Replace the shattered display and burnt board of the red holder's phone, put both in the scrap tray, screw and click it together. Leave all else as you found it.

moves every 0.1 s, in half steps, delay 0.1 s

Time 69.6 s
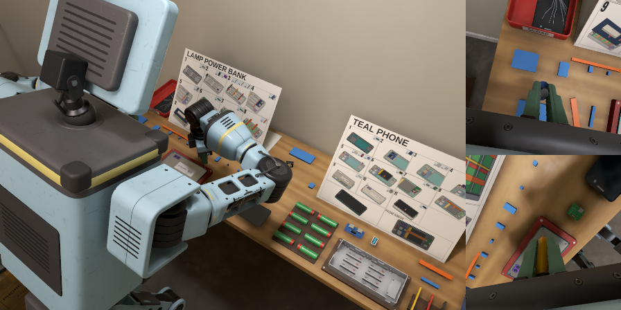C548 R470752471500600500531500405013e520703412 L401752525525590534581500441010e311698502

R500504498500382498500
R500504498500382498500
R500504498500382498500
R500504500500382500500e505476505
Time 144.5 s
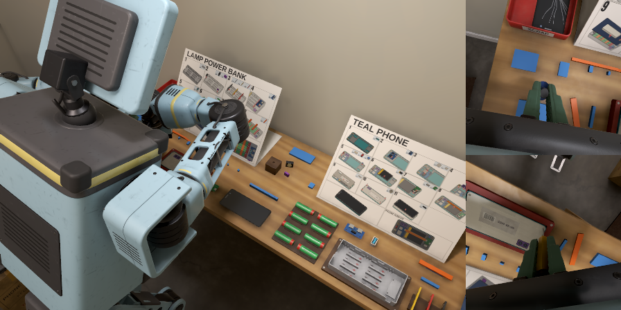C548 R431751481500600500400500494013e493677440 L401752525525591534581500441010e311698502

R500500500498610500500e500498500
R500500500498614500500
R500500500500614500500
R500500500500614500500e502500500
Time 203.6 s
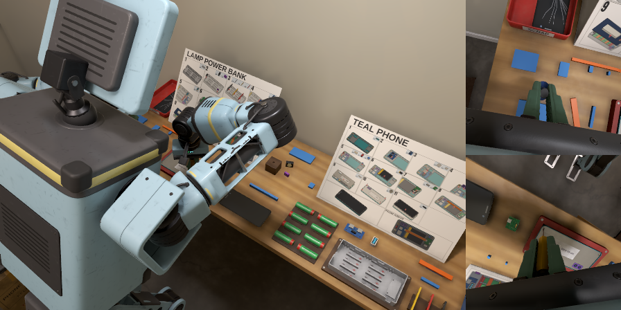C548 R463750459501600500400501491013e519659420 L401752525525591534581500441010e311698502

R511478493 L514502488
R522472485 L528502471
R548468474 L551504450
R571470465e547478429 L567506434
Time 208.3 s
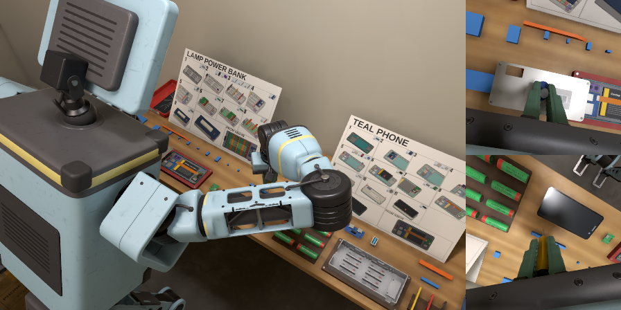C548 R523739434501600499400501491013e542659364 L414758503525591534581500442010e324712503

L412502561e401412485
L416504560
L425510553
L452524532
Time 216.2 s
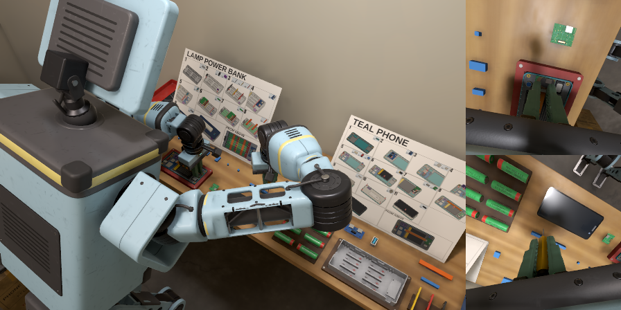C548 R523739435501600499400501491013e542659364 L463765468501600499441500419011e392716500

L500484498
hold
hold
hold
L493484507500502500500
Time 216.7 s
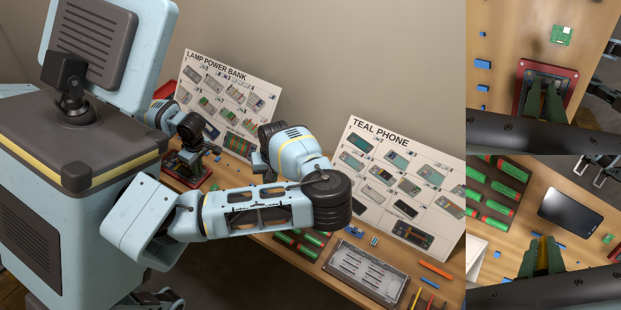C548 R523739434501600499400501491013e542658364 L463763468500600499441500419011e393715500

L482470514500506500500
L464460532500514500500
L446460548500526500500e446468544
L429472566500538500500
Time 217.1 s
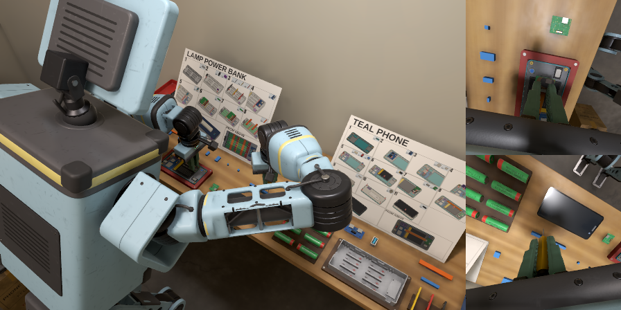C548 R523739434501600499400501491013e542659364 L458757472500600499435500424011e386710506

L420488575500546502500
L417496580500550502500
L417496580500550500500
L418496578500550500500
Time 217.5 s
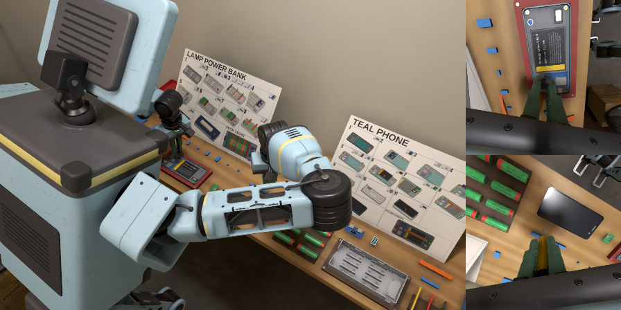C548 R523739434501600499400501491013e542659364 L443754487500600500416500446011e371706513

L417496580500552502500
L417496580500552502500
L417496580500550500500
L417496580500550500500
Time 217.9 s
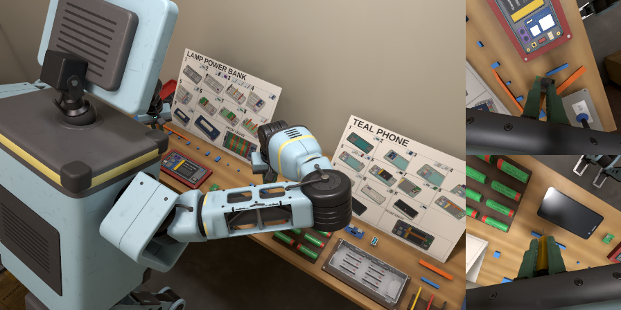C548 R523739434501600499400501491013e542658364 L423753506500600499401500486011e344698516

L421496583502552500500
L430500588502554500500e437466492
L442504595500554500500
L463508604500544500500
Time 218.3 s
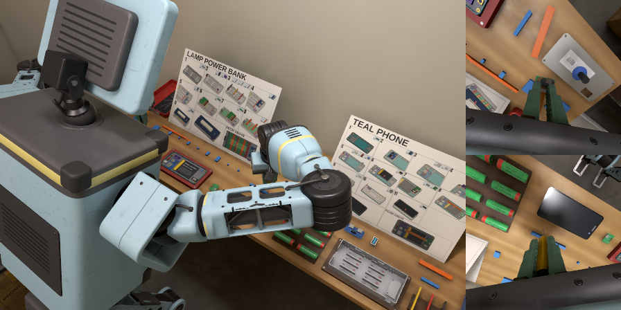C548 R523739434501600499400501491013e542659364 L407753524500600500403500524011e330691514

L482514611500534500500
L502518611502528502500
L518520609502524500500
L527522602502520500500
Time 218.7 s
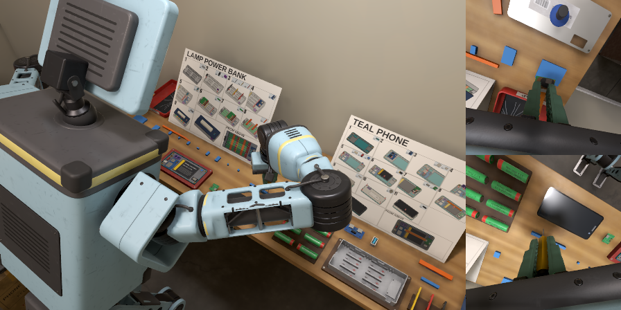C548 R523739434501600499400501491013e542659364 L403756545500600499411500545011e333691515

L527522592502518500500
L523516569502514500500
L518510547502510500500
L511504524
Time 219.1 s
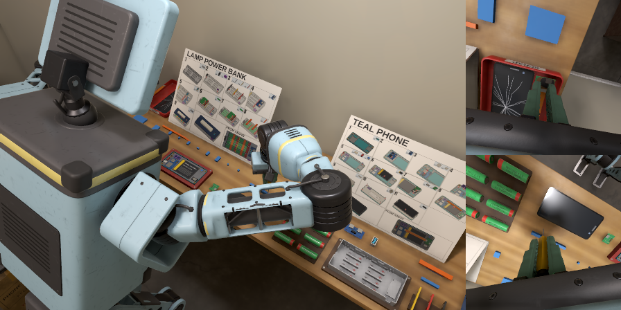C548 R523739435501600499400501491013e542659364 L409760565500600499418500557011e350694518

hold
hold
hold
L502514500
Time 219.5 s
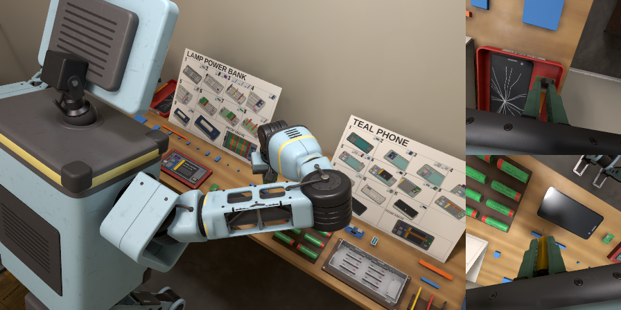C548 R523739434501600499400501491013e542659364 L409760567500600500419500558011e351694518

L504528502
L504538502496500503500
L502536502491500505500
L500530500493500505500
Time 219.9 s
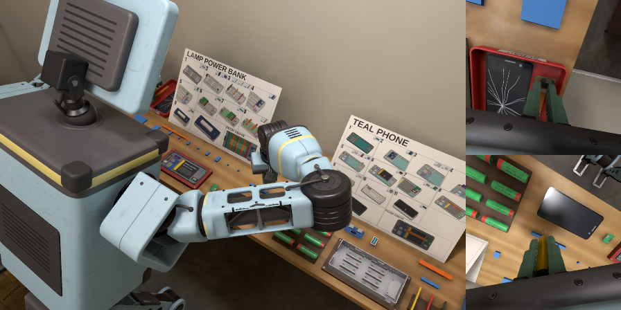C548 R523739434501600499400501491013e542659364 L410765567499600499419500558011e354696518

L498522500
hold
L500504500
hold
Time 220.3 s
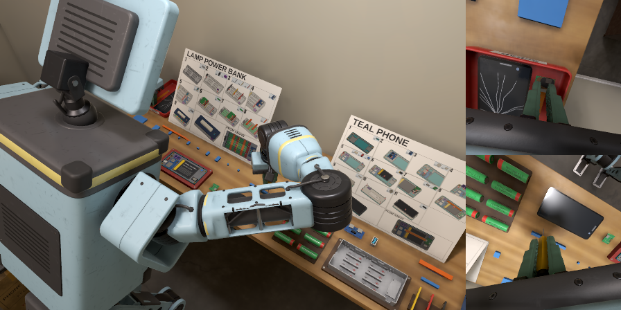C548 R523739434501600499400501491013e542659364 L410770567497600496419500558011e358698517

hold
L500500500
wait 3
L500500500500500500505
hold
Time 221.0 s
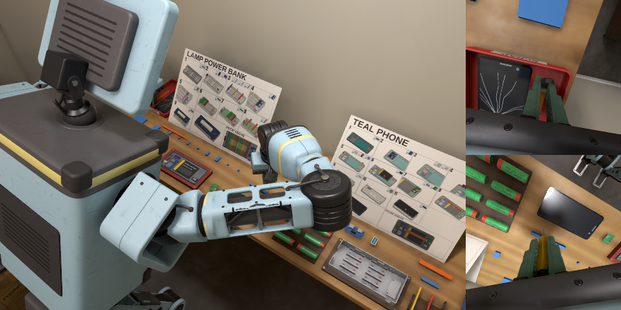C548 R523739434501600499400501491013e542659364 L410770567496600496419500558011e358698517

hold
hold
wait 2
L502500502504500497500
L503498506507500493500
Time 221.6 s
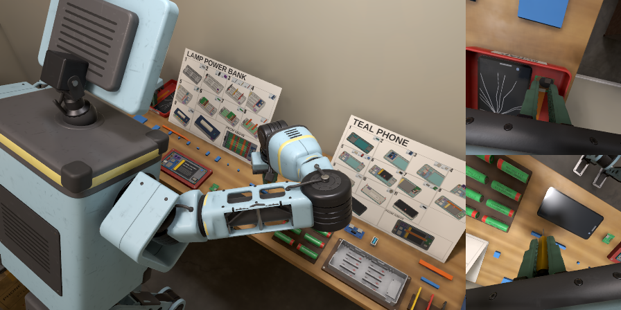C548 R523739434501600499400501491013e542659364 L410770567497600496419500558016e358698517

L508498513507500495500
L516498518
L516504516
L507506511
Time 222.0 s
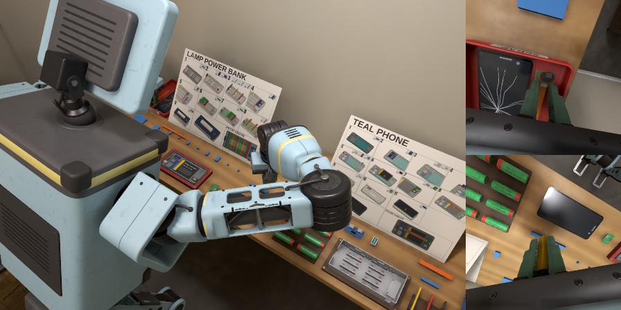C548 R523739434501600499400501491013e542659364 L412770570500600500419500558016e359698517

L501506504
hold
hold
hold
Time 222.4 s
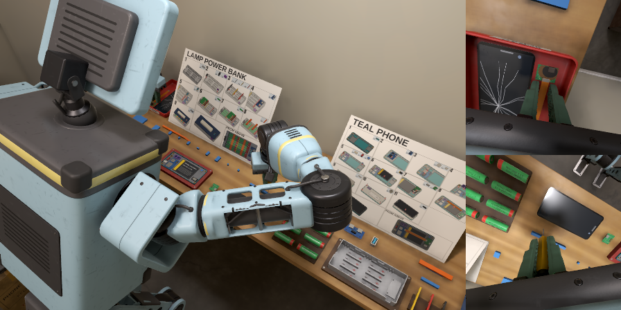C548 R523739434501600499400501491013e542659364 L413770571500600500419500558016e361698517

L498502500500500500497
hold
L500502500500500500497
hold
L500502500500500500497
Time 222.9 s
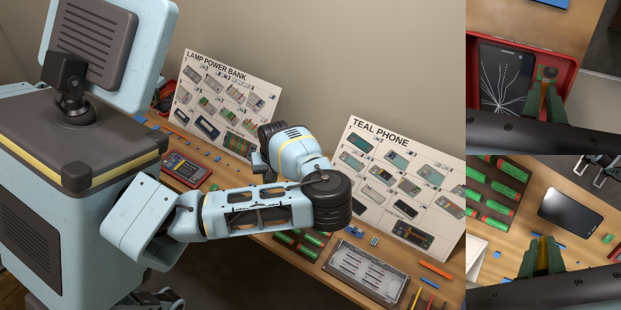C548 R523739434501600499400501491013e542659364 L413770571500600500419500558011e361698517

hold
hold
hold
L500494500
L500484500
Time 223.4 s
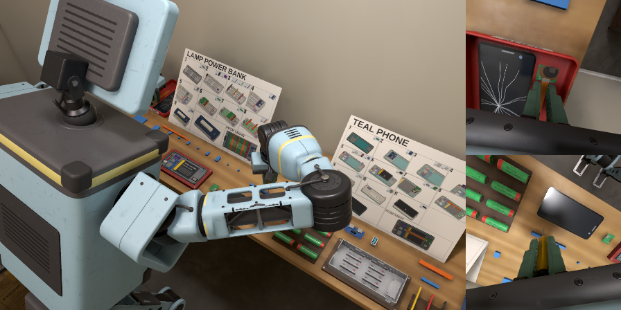C548 R523739434501600499400501491013e542659364 L413770571500600499419500558010e361698517

L500466500
L500456500
L500456500
L500464500
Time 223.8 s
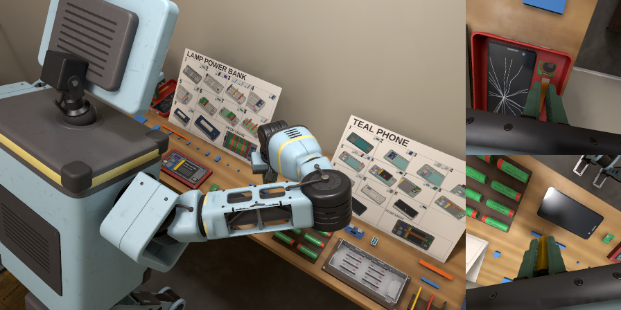C548 R523739434501600499400501491013e542659364 L413762571500600500419500558010e359695518

L500480500
hold
hold
L500500500
L498500498
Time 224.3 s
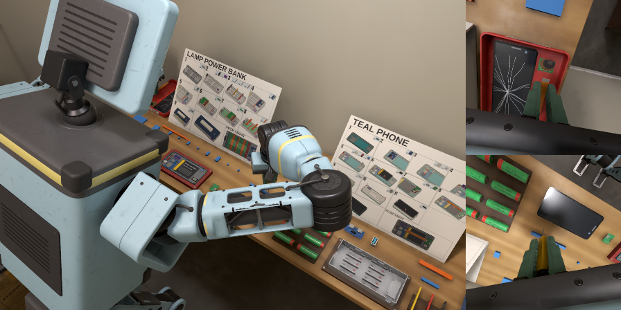C548 R523739434501600499400501491013e542659364 L413759571500600500419500558010e358694518

L494498483
L490496465
L484492437
L477490414e422494492
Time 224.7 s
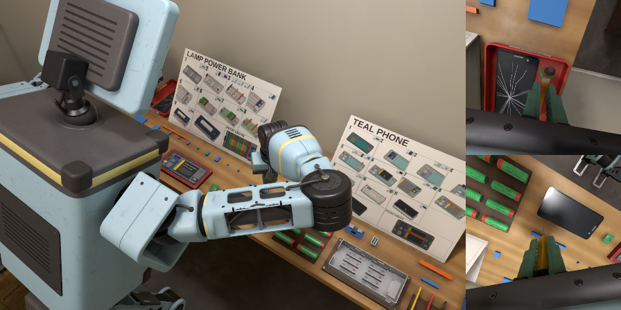C548 R523739434501600499400501491013e542659364 L411758564500600500419500558010e350694518

L474488400e419490490
L478488390
L486494385
L496494387
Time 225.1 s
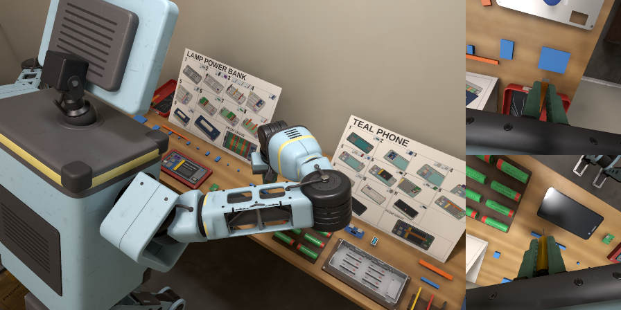C548 R523739434501600499400501491013e542659364 L406756541500600500419500558010e334693515

L507500384
L515504385
L521506386
L522508388
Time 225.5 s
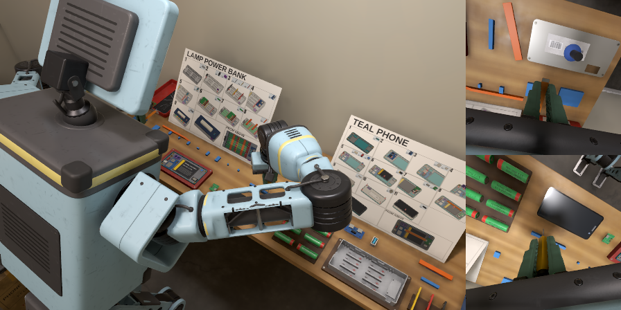C548 R523739434501600499400501491013e542659364 L409756516500600500419500558010e332695514

L525520398
L527532413498502500500e538528501
L522534436e534524500
L517526460
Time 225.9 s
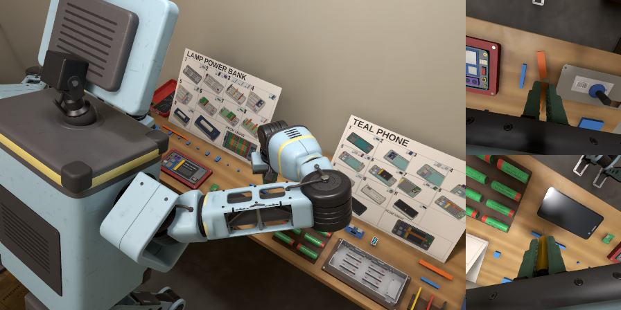C548 R523739434501600499400501491013e542659364 L414761498500600500419500559010e339701514

L509516479
hold
hold
hold
L509510493
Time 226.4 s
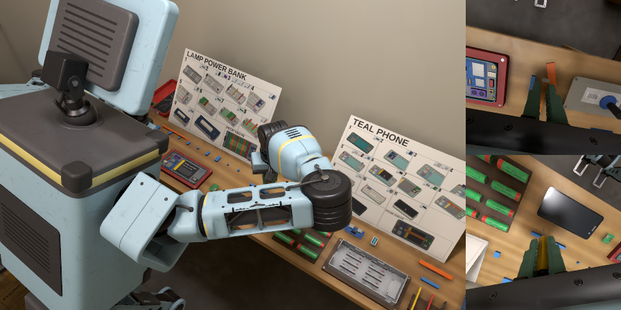C548 R523739434501600499400501491013e542659364 L415763495500600499419500559010e340702514

L516520486500498500500
L518524484
L513522490
L507518495
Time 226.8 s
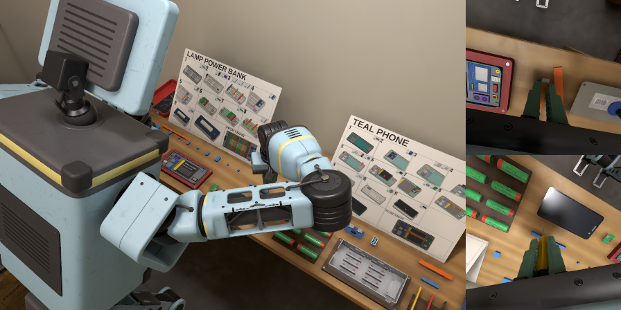C548 R523739434501600499400501491013e542659364 L418767493500600499419500558010e344706513

L502514498
L500510500
hold
hold
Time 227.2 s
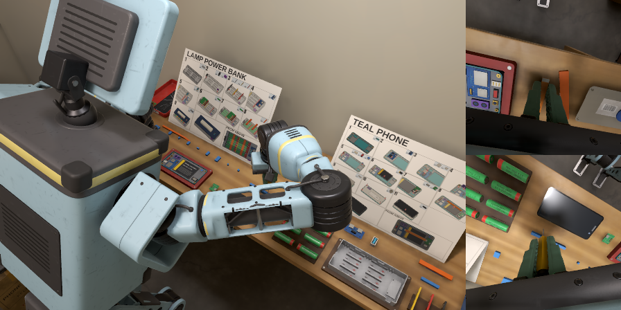C548 R523739434501600499400501491013e542659364 L418769492500600499419500558010e345707513

L500502500500500500508
hold
hold
hold
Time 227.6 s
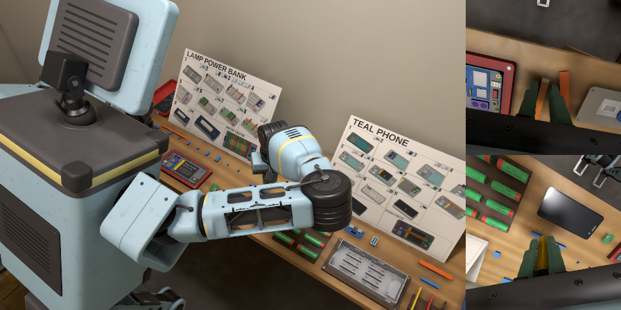C548 R523739434501600499400501491013e542659364 L418770492500600500419500558018e345707513

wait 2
L500480500
L502458498500498500500
L513442492500488500500
L529440481500476500500
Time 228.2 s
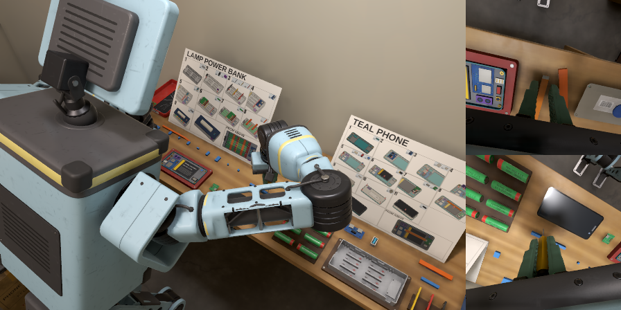C548 R523739434501600499400501491013e542659364 L419764492500600500418500557018e346704514

L553460464500456500500
L574486453498440500532
L583500446498432502500
L583500448500430502500
